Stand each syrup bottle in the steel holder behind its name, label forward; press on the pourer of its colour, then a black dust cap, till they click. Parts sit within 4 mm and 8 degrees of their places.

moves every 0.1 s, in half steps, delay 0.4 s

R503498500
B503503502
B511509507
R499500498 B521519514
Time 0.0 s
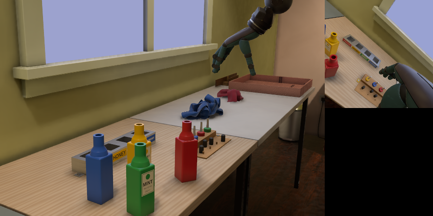C514 R556539531500600500410500544096t515488623i521606624m504606625r487607622l472604602e643429494

B531528520
B538535525
B543539529
B545541530
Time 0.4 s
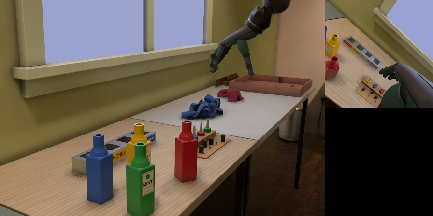C514 R552539529500600500410500543096t515488623i521606624m504606625r487607622l472604602e640429494

B544541530
B541538527
B535532524
B527524519
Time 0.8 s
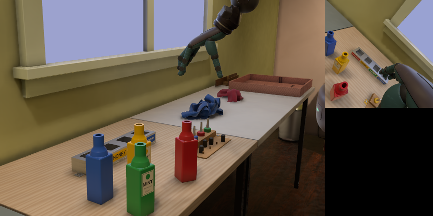C514 R525539514500600500407500536096t515488623i521606624m504606625r487607622l472604602e618429486

B518516512
B508507505
hold
hold
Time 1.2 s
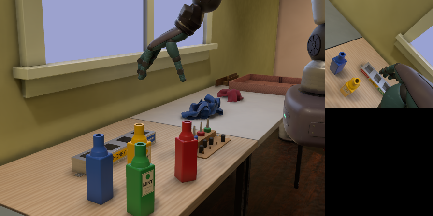C514 R499539496501600500404500528096t515488623i521606624m504606625r487607622l472604602e593429476

hold
hold
hold
hold
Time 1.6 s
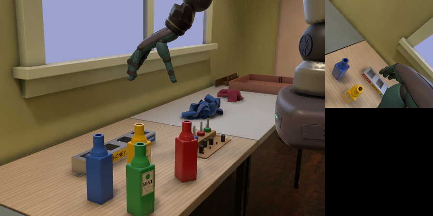C514 R495539493500600500404500527096t515488623i521606624m504606625r487607622l472604602e587429472

hold
R497512500502506499500t500504501i500496501m500495500r500495500l500497502
R492526499503510500500
R486536496504514499500i500493501m500495500r500495500l500497502
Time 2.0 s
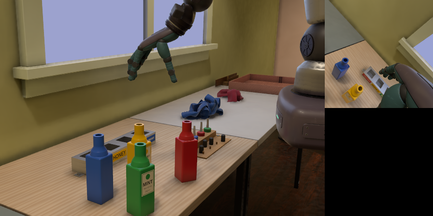C514 R495539493500600500404500527096t515488623i521606624m504606625r487607622l472604602e587429473

R486536496504514499500t500506500i500494500m500495500r500495500l500496502
R488534495504516499500m500495500r500495500
R489532496503514500500t500510502i500497501m500498500l500497502
R489532496503514500500t500501500i501500500m500498500l501500500
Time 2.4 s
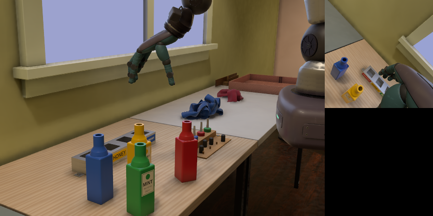C514 R493543493501600501405500531094t515492624i521601625m504602625r488602622l472601604e581429470

R489532499504514499500i500501500l500499500
R489534499504514499500i500501499
R486540499506518498500
R482548497506520498500
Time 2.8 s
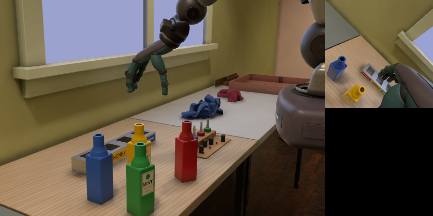C514 R491548492501600502408500539082t515500625i521596626m504598625r488597622l472598606e571430463

R479552497506522498500
R479550497507522499500
R483546499507520499500
R489536499504514499500
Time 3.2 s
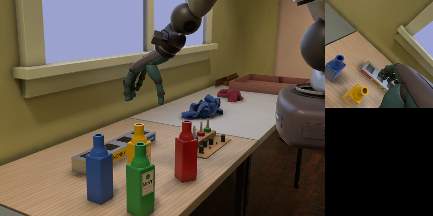C514 R489556492503600504412501547085t515497624i521597625m504597625r488597622l473594607e558433452

R493522501503508500500
hold
hold
hold
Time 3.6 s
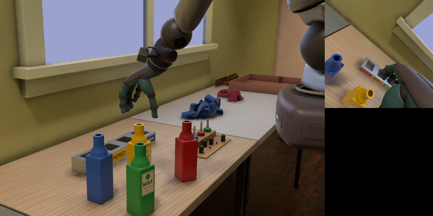C514 R486563491505600506417500556085t515497624i521597625m504596625r488597622l473594607e547439441

hold
hold
R504500502
R505500503
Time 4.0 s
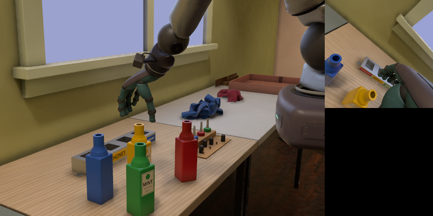C514 R485565491505600507419500558085t515497624i521597625m504596625r488597622l473594607e543442437

R507500502
hold
R504498502
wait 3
R503514500497500503500t500506500i500494500m500495500r500495500l500494502
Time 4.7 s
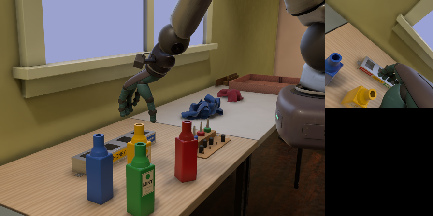C514 R485565492505600507419500558085t515497624i521597625m504596625r488597622l473594607e543442437

R501532502493498504500e469522501
R504552502490498506500t500505500i500494500m500495500r500495500l500494501e450536504
R503564503488498508500t500505500i500494500m500495500r500495500e440546507
R504566502t500505500i500494500m500495500r500495500l499501499e439550506
R504564502494498505500t500505500i500494500m500495500r500495500l499502498e442554498
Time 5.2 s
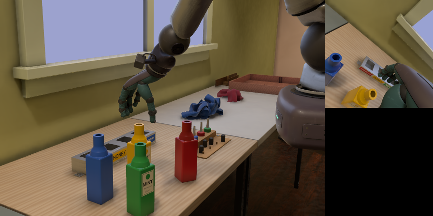C514 R485567492504600506419500558076t515501624i521592625m504593625r488593622l473587610e542443437

R503558500t500505500i500494500m500495500r500495500
R501554502t500505500i500494500m500495500r500495500
R501548502t500505500i500494500m500495500r500495500l500497499
R501542502t500505500i500495500m500495500r500495500l500494500
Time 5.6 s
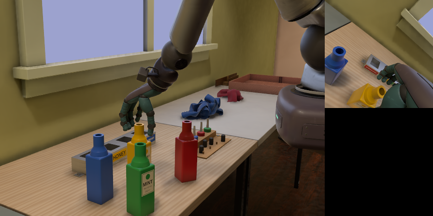C514 R485576492501600501418500557066t515506624i521586625m504588625r488588622l473583611e534449438

R504528502t500504500i500495500m500495500r500495500l500494500
Rt500504500i500500501m500495500r500495500l500494500
Rt500504500i500501500m500495500r500495500l500494500
Rt500504500m499500500r500495500l500494500
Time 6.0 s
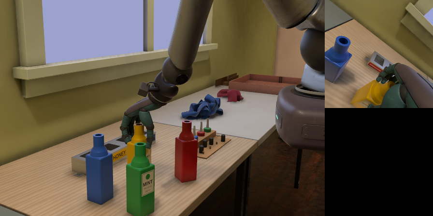C514 R485585492500600500418500557054t515512624i521579625m504582625r488582622l473583609e527457436

Rt500509499i500494499m500498499r500499500l500499500
Rt500520496i500488498m500495498r500497499
Rt501528493i499484497m501491498r500496499
hold
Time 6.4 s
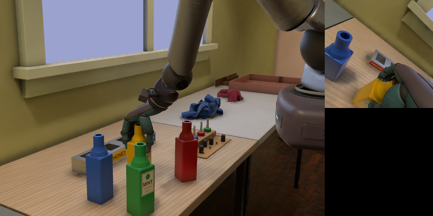C514 R485587492500600500418500557048t516515624i521579625m504577626r488577622l473575609e524461435

R501500502t501527493i499484497m500491498l500498500
R501498502
R501484502t500527493
R501466502r500496500
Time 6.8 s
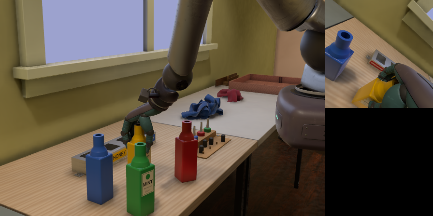C514 R485587491500600500418500557043t516518624i521577625m504577625r487576621l473575609e524461435

R501440504
R498424510
R482422531500498500500
R466432559
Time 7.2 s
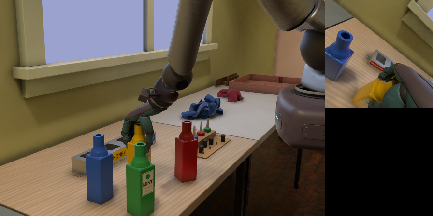C514 R485586491500600500418500557043t516518624i520576625m504576625r487576621l473573609e525459436

R449452587500496500500
R441470605500496500500t499527493r501495499
R434482613500494500500
R433486615501494502500
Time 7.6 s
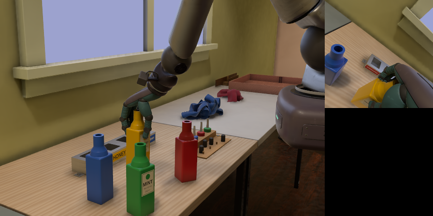C514 R484576494500600500417500556043t516518624i520576625m504576625r487575622l473573609e532451440

R434488616501494502500
R436488615
R440490608500496503500
R445494596
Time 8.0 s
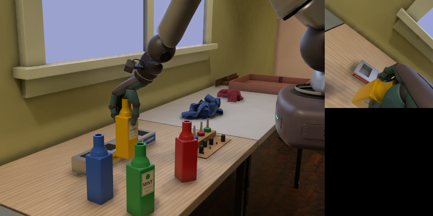C514 R472572512501600500416501554043t516518624i520576625m504576625r487575622l473573609e537448469

R461502571
R474512546500498503500
R487512522
hold
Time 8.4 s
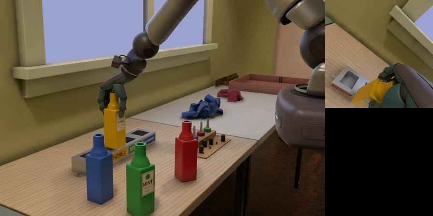C514 R462572529501600500414501551043t515518624i520576625m504576625r487575622l473573609e544456496

hold
R502498499
hold
hold
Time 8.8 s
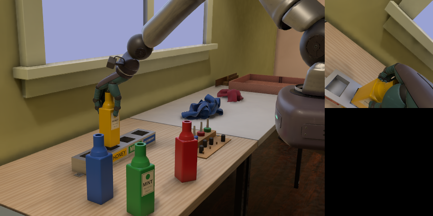C514 R458574535500600500414500551043t515518624i520576625m504576625r487575622l473573609e545461503

hold
hold
R502494496
hold
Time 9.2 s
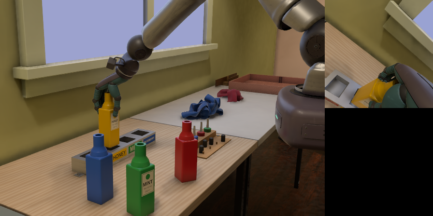C514 R458574535500600500414500551043t515518624i520576625m504576625r487575622l473573609e544461503

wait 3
R502496499500498500500
R501500502500496500500
R503504503500494500500
R503508503
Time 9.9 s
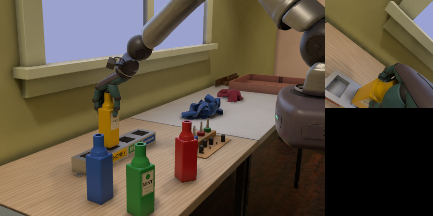C514 R458574535500600500414500551043t515518624i520576625m504576625r487575622l473573609e544461503

R504510502500496500500t498527493i500485498m501492499
R503510500
R502510499
R502510499
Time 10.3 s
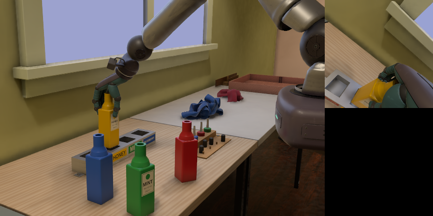C514 R458575535500600500412500548043t515518624i520576625m504576625r487575622l473573609e545462505

R502510499
R502510499
R502510499
R502510499t501527493i500485497
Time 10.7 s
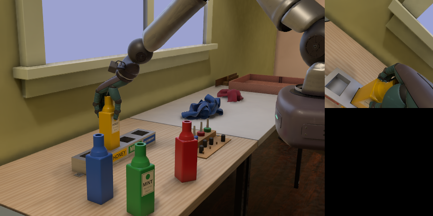C514 R458577536500600500412500547043t514518624i521576626m504576626r488576622l473573609e545463505

R502510499502500499500
R502510499
R502510499
R502510499
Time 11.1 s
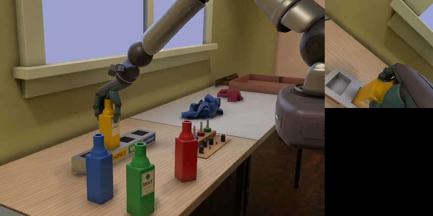C514 R458579536500600500412500548043t514518624i521576626m504576626r488576622l473573609e543465505

R502510499
R502510499
R500510497
R500510497502500499500
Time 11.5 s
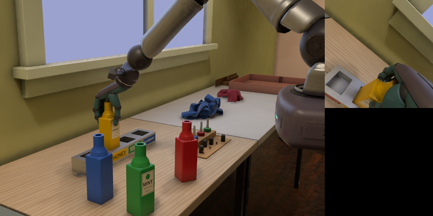C514 R458582536501600500412501548043t514518624i521576626m504576626r488576622l473573609e541466504

R502510499
R502510499
R502508499
hold
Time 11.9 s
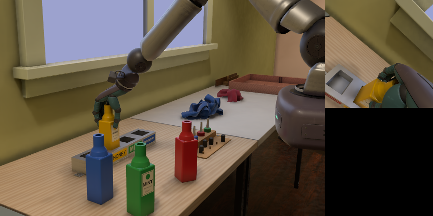C514 R458584535501600500412501548043t514518624i521576626m504576626r488576622l473573609e540467504

hold
Rt502527493
R502496499
hold
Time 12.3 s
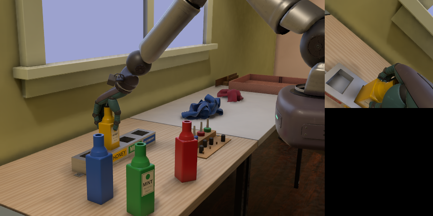C514 R458586535501600501412501548043t514518624i521576625m504576626r488576622l473573609e538468503

hold
hold
hold
hold
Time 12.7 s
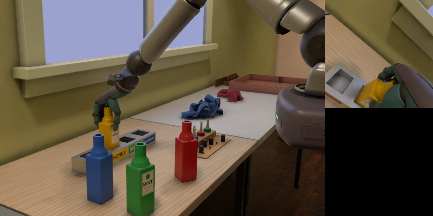C514 R458586536501600501412501548043t515518624i521576625m504576626r488576622l473573609e538468503

R504498499t501517497i500491499m500495499r500497499
R504496499t500503500i500498500m500499500r500499500
Rt500498500i500502500m500502500r500502500l500502500
R502496499t500497500i500504500m500504500r500504500l500504500
Rt500493500i500508500m500508500r500508500l500512500
R502494499t500481499i500519499m500519499r500518500l500521498
R502482499t500480499i500517500r500517500l500519497
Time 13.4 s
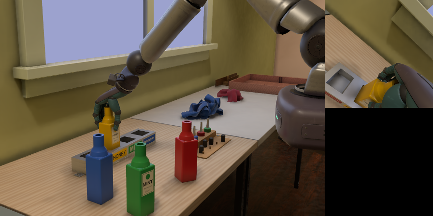C514 R458586535502600501412501548046t515515625i521577626m504577626r488576622l473573609e538467503

R502464499t500488500i500511500m500511500
R502436499t500497500m500503500
R503412497t500502500l500502499
R510394496500498500500
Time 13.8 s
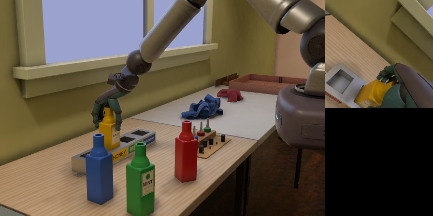C514 R458585535501600501412501548072t515503625i521590626m504590626r488589622l472591608e538467503

R522390489500492500500
R552414471500478500500
R583444452498464501500
R608472438498454501500e632476544
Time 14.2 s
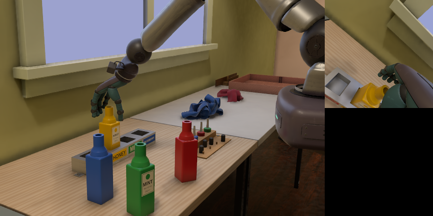C514 R458575535501600501412501548085t515497624i521597626m504596625r488596622l473595607e543463504

R620488430498450501500e642494553
R625496428498446501500
R628500425498446501500
R628500425498446501500
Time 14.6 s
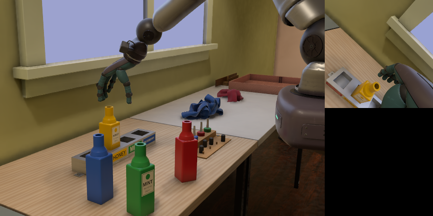C514 R467562531501600501407501536084t515497624i521597626m504596625r488596622l473595607e558455506

R627498423498446501500
R626498425498444501500
R624500426497444500500
R617504430497448500500e643584521
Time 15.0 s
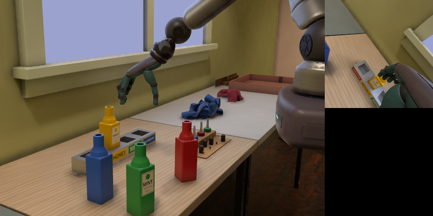C514 R489561518500600501400500504084t515497624i521597626m504596625r488596622l473595607e587456517

R606508436497454500500e621578511
R580516451498466501500e587564506
R552522468498478501500e551546506
R527520482e522528504
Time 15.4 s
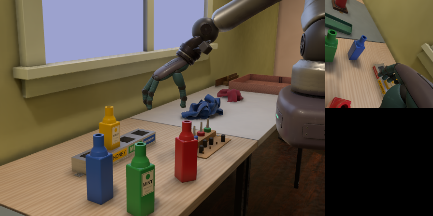C514 R509561507500600501403500474084t515497624i521597626m504596625r488596622l473595607e612467522

R511514491499494498500
hold
hold
hold
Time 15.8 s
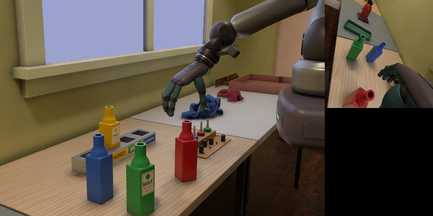C514 R519564501499600500408499460084t515497624i521597626m504596625r488596622l473595607e622474522

hold
hold
hold
hold
hold
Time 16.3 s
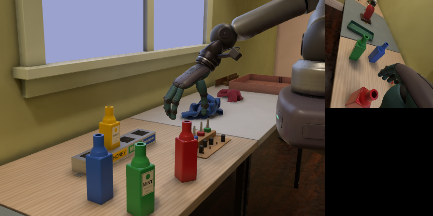C514 R520565500500600500409500459084t515497624i521597626m504596625r488596622l473595607e623476523

R499516498t500507500i500497499m500495500r500496500l499495502
R499532498
R499552498t500507500i500496500m500495500r500496500l500495502
R500564500t500506500i500494500m500495500r500495500l500496500
R502566499t499506500i500493500m500495500l500497500
R502564499t499506500m500495500r500495500l500497500
R502558499t500505500i500494500m500495500r500495500l500496500
R500554500t500505500i500494500m500495500r500495500l500496500e476522518
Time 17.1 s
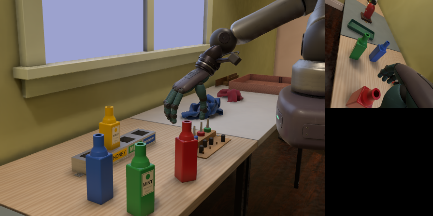C514 R520569500500600500409500459074t516504624i521593625m504592625r488593622l472589609e621477524

R502548499t500504500i500494500m500495500r500495500l500496500e476522515
R500542497t500504500i500495500m500495500r500495500l500496500e481518514
R502528499t500504500i500495500m500495500r500495500l500496500
Rt500504500i500495500m500495500r500495500l500496500
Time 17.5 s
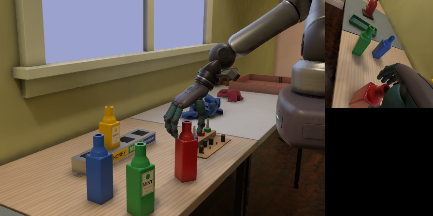C514 R520580500500600500409500459060t515510624i521586625m504586625r488587622l473584610e616480528

Rt500499500i500495500m500495500r500495500l500496500
R502502499t500504500i500498500m500499500r500494500
Rt501516498i500493499m500497499l500499500
Rt502527494i499489498m500495498r500497499
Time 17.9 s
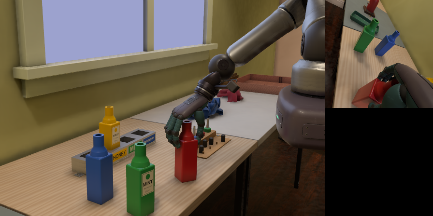C514 R520587500500600500409500459049t515515624i521579625m504579625r488581622l473579609e613483530

Rt502529493i499487498m500493498r500496499
Rt502529492i499485497m500492498l500498500
Rt502528493i500484497
R500496497m500491498
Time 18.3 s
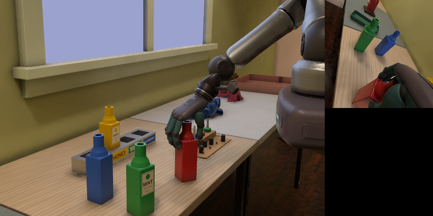C514 R520588500500600500409500459045t515517624i521577625m504577625r487576622l472575609e613484530

R500482497t501527493
R500460497
R494432500500506500500
R487416501500512500500
R470424505500530500500
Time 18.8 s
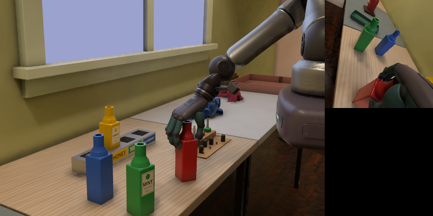C514 R520588500500600500409500459043t516518624i521576625m504576625r487576622l472573609e613483530

R451446508502548499500e402360440
R440468510502558499500
R441480509500558500500
R447484509500552503500
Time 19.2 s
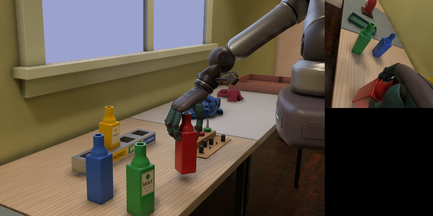C514 R519580501500600500408500461043t516518624i521576625m504576625r487576622l472573609e615479527

R450484512501550504500
R452486515503548503500
R448486516504552502500
R444488517504556502500t500528493m501492499
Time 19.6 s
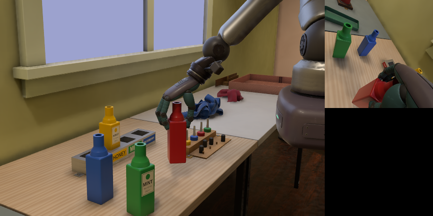C514 R511574502502600499401502488043t516518624i521576625m504576625r487576622l472573609e595455516

R439488516504558502500
R437490516503562500500
R437492516503564500500
R434492515502566499500
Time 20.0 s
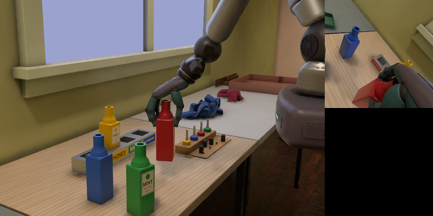C514 R503573504501600499401501516043t516518624i521576625m504576625r487576622l472573609e569442496

R434494515502568499500
R431494515500568500500
R428494515501570502500
R419492517503578500500
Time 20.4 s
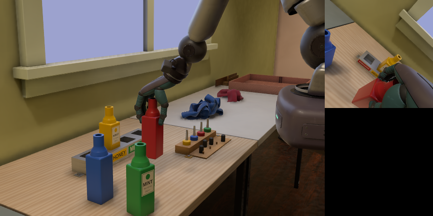C514 R492572507500600499415501552043t515519624i521576625m504576626r487576622l472573609e547442472

R408490519503586500500e392666294
R400486519503592500500e402694328
R397486519503596500500e417698390
R400490519502598499500
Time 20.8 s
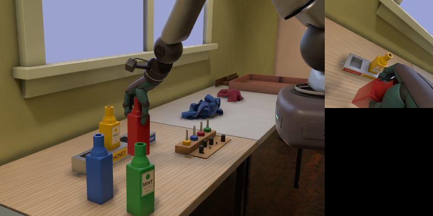C514 R480572510500600499441501581043t515519624i521576625m504576626r487576622l472573609e529452444

R404492520502596499500
R413498523502592499500
R425504520502582499500
R445514516502564499500
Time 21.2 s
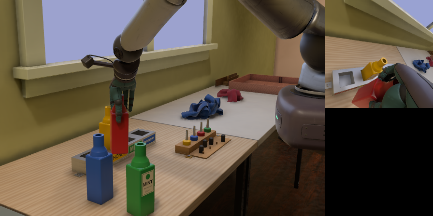C514 R464571514500600499489501599043t515519624i521576625m504576626r487576622l472573609e515482422

R464518510502542499500
R483514505500524500500
R494506502
hold
